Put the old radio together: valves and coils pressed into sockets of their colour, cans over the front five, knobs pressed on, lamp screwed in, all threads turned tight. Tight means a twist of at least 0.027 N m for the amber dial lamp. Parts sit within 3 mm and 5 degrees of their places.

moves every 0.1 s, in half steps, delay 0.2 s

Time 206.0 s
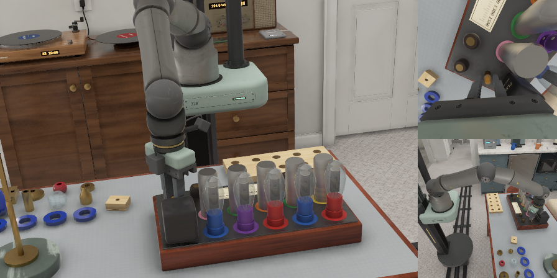C523 R473649514500600500567500426025e463557597

R500500500500500500497
hold
R500500500500500500497
hold
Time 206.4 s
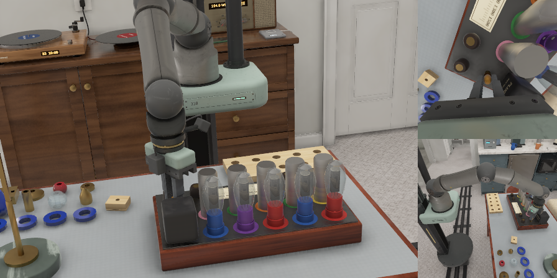C523 R473649514500600500568500426019e463557597

R500500500500500500497
hold
R500500500500508500500
R500500502500546500500
R500500502500586500500
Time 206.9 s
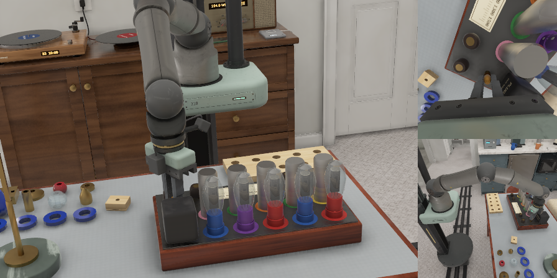C523 R473649514500600500568500426016e463557597

R500500500502602500500
R500500500502606500500
R500500500500606500500
R500500502500606500500
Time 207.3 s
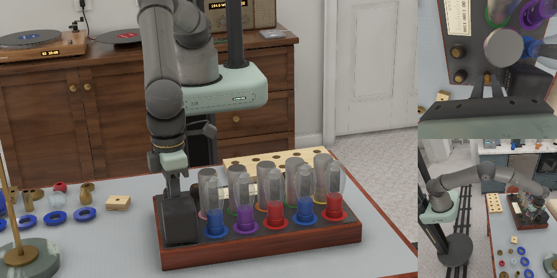C523 R473649514500600500520500402016e467556597

R500500502500606500500
R500500500500606500500
R500500500500606500500
R500500500502606500500
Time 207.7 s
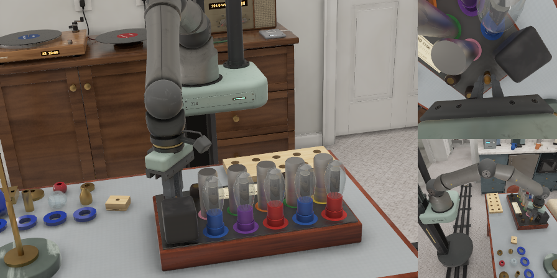C523 R473649514500600500443500418016e472555597

R500500500502606500500
R500498502500606502500
R500498502500606502500
R500498502500606500500
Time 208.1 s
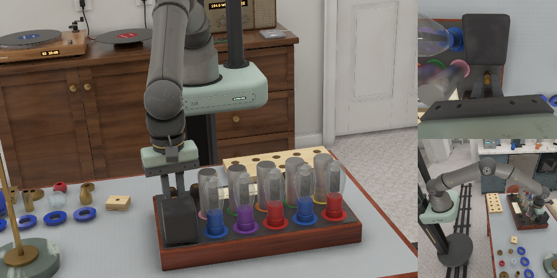C523 R473649514501600500401501485016e477555597

R500498500500604500500
R500498500500604500500
R500498502500606500500
R500498502500606500500
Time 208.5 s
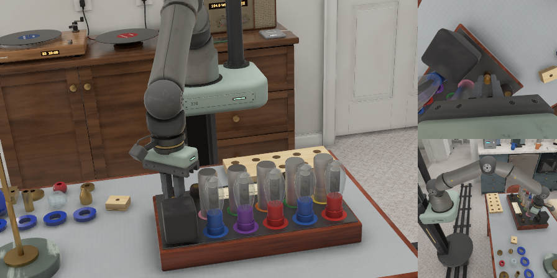C523 R473649514500600500421500561016e482555596

R500498502500606500500
R500498502502606500500
R500498502502606500500
R500498502500606502500
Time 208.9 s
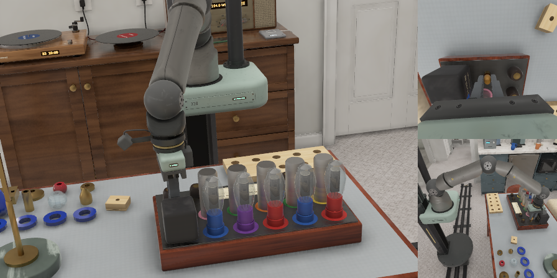C523 R473649514500600500489500599016e487556596

R500498502500606502500
R500498502500604500500
R500498502500604500500
R500498502500598500500
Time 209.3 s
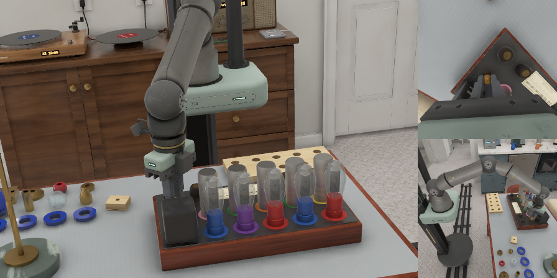C523 R473649514500600500565500576016e492558596

R500498502500562500500
hold
R500498502502502500500
hold
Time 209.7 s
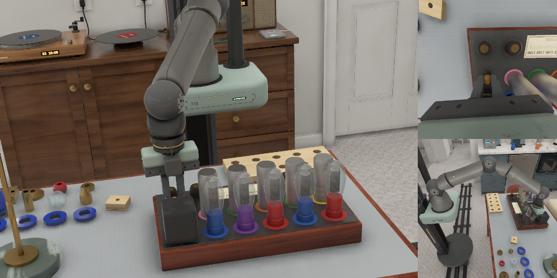C523 R473649514500600500598500520016e496560596

hold
R500498502500498500509
hold
hold
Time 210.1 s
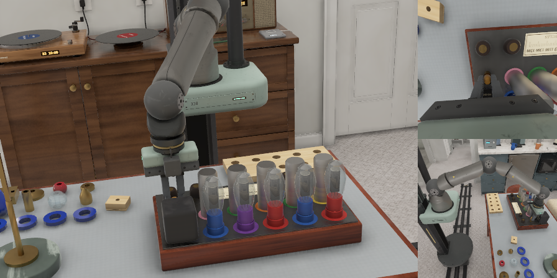C523 R473649514500600500598500519016e496560596

R500500500
R500500500500494500500
R500500500500458500500
R498500500500418500500
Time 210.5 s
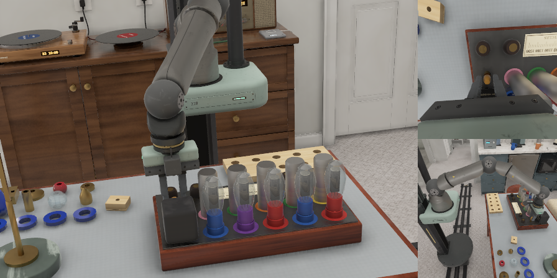C523 R473649514500600500598500519025e496560596

R498500500500402500500
R502500500500400500500
R502500500500398500500
R500500500500398500500
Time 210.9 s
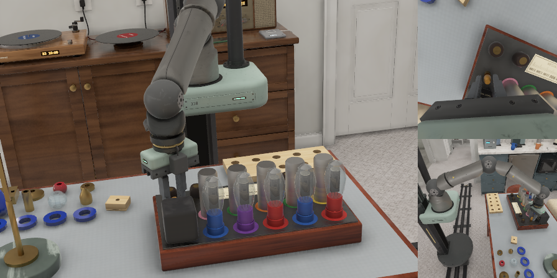C523 R473649514500600500576500564025e493558596

R498500500500400500500
R500500500500400500500
R500500500500400500500
R500500500500400500500
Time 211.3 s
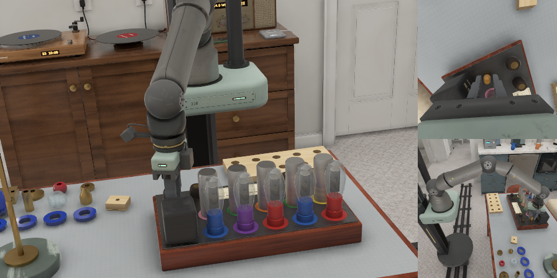C523 R473649514500600500510500600025e488556596

R500500500500398500500
R500500500502398500500
R500500500502400500500
R500500500500400500500
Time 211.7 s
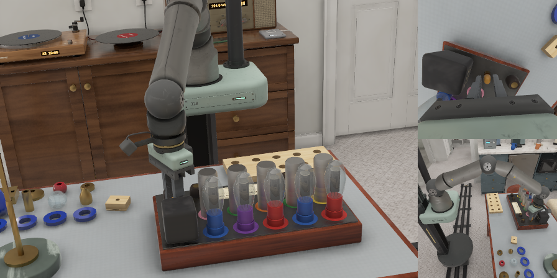C523 R473649514500600500437500578025e483555597

R500498500500400500500
R500500500500400500500
R500502500500400498500
R500500500500398500500
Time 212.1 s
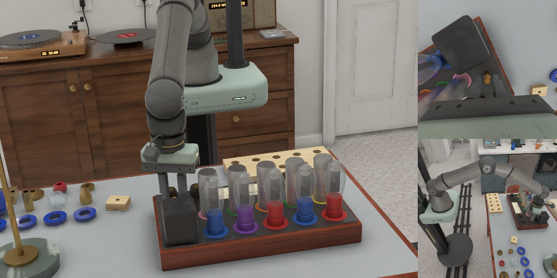C523 R473649514500600500401500512025e479555597

R500500500500398500500
R502500500500400500500
R498500500500400500500
R500500500500400500500
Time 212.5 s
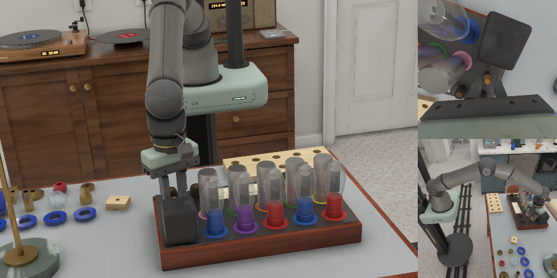C523 R473649514500600500420500439025e473555597

R500500500500400500500
R500500500500398500500
R500500500500398500500
R500500500500404500500
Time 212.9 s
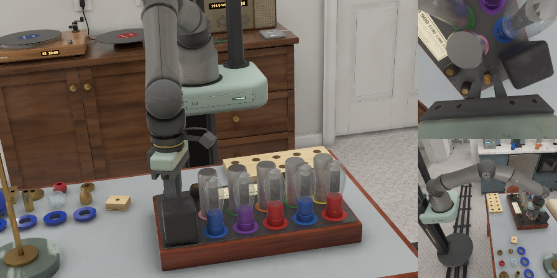C523 R473649514500600500485500401025e468556597

R500502500500428500500
R500504500500454500500
R500502500500478500500
R500500500500494500500
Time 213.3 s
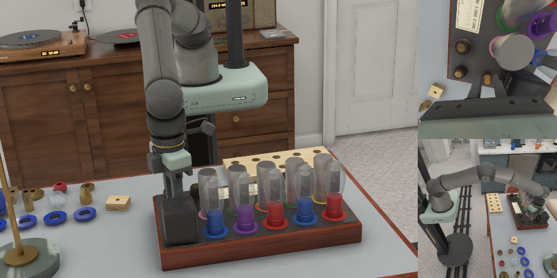C523 R473649514500600500551500414025e464557597

hold
R500500500500500500497
R500500500500500500496
R500500500500500500497
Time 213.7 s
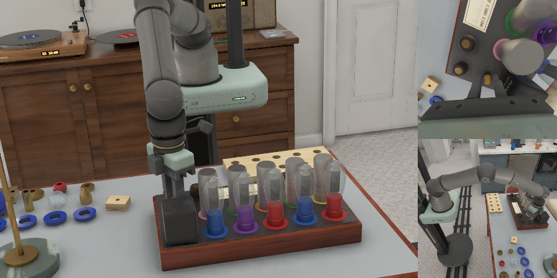C523 R473649514500600500559500419025e464557597

hold
R500500500500500500497
hold
R500500500500500500497
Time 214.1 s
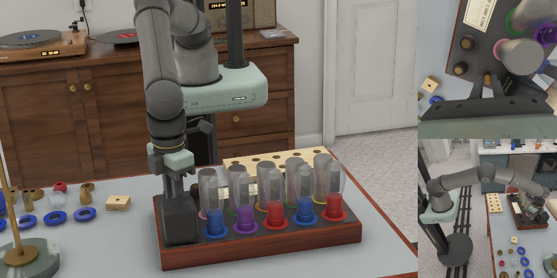C523 R473649514500600500559500420019e464557597

hold
R500500500500508500500
R500500500500546500500
R500500500500584500500
R500500500500602500500
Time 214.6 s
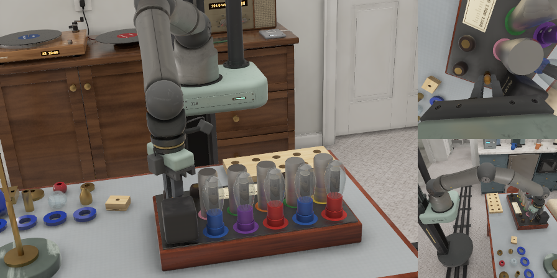C523 R473649514500600500557500418016e464557597

R500500500500606500500
R500500500500606500500
R500500502500606500500
R500500502500606500500
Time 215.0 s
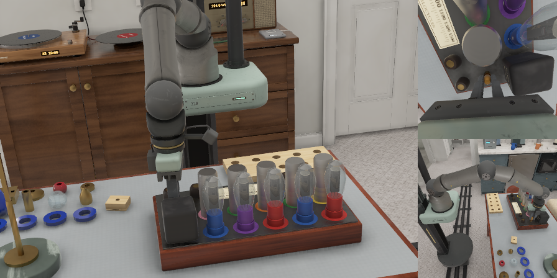C523 R473649514500600500489500401016e468556597

R500500502502606500500
R500500502502606500500
R500500502500606500500
R500500502500606500500
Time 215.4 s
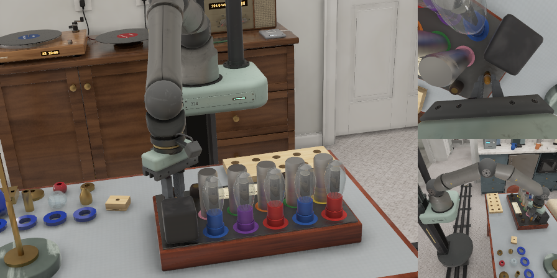C523 R473650514500600500421500439016e473555597

R500500502502606500500
R500500502502606500500
R500498502500606500500
R500498502500604500500
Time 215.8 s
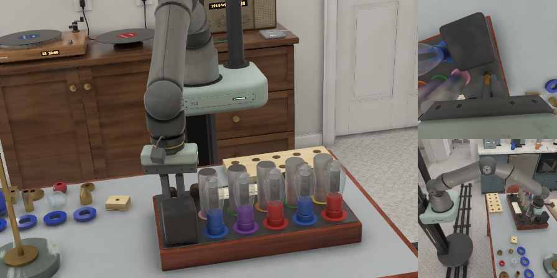C523 R473650514500600500401500516016e479555597

R500498502502604500500
R500498502502606500500
R500498502500606500500
R500498502500606500500
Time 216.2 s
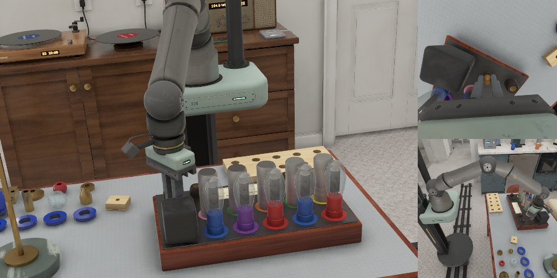C523 R473650514500600500443500582016e484556596

R500498502502606500500
R500498502502606500500
R500498500500606500500
R500498500500606502496
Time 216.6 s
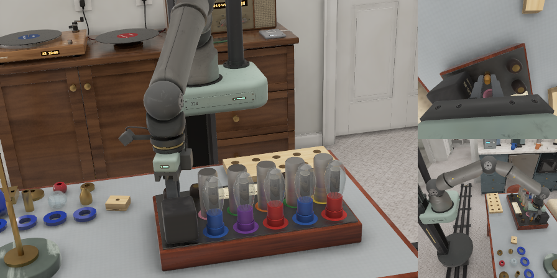C523 R473650514500600500520500598016e489557596

R500498502500606502508
R500500500500606500500
R500500500500600500500
R500500500500562500500
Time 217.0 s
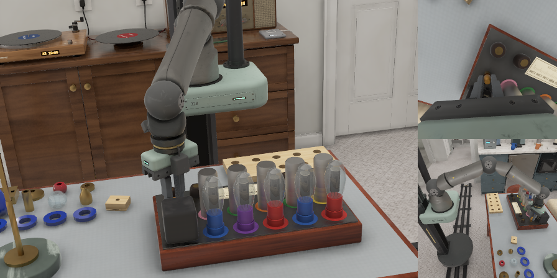C523 R473649514500600500584500554017e494559596

R500500500500522500500
hold
hold
hold
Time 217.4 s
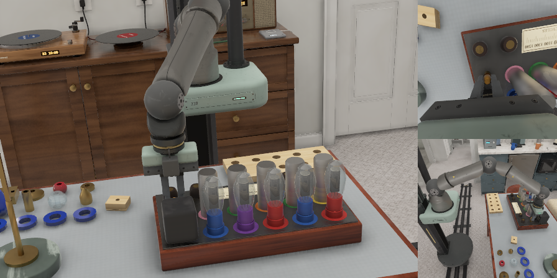C523 R473649514500600500600500509016e496560596

hold
R500500500500500500514
hold
hold
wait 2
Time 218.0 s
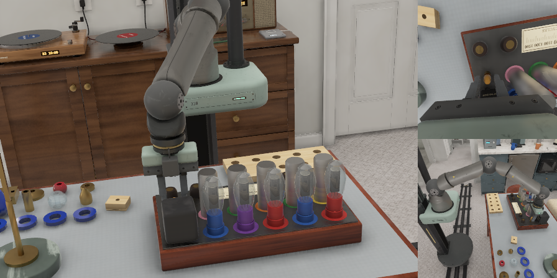C523 R473649514500600500600500509030e496560596

hold
R500474500
R500446500
R500422502
R500410502
R499404510
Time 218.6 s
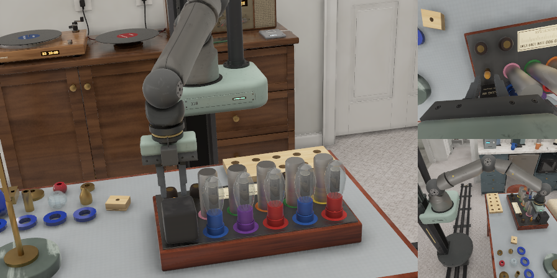C523 R473642514500600500600500509030e496558597

R496408524
R492424550
R489442571e524424554
R486464587
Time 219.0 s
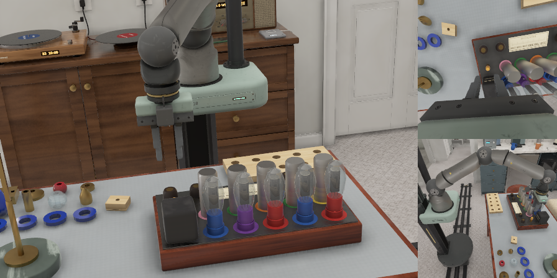C523 R472621518500600500600500509030e496547602

R485480593
R485486597
R485488597
R485490597
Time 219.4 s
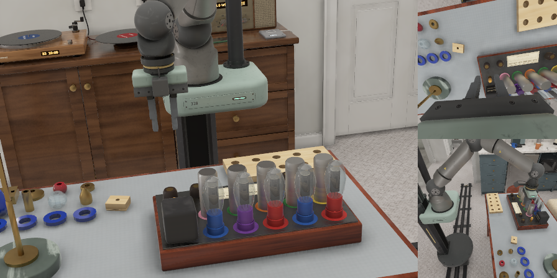C523 R469614537500600500600500509030e500530616

R483488597
R485488597
R485488593
R488490577
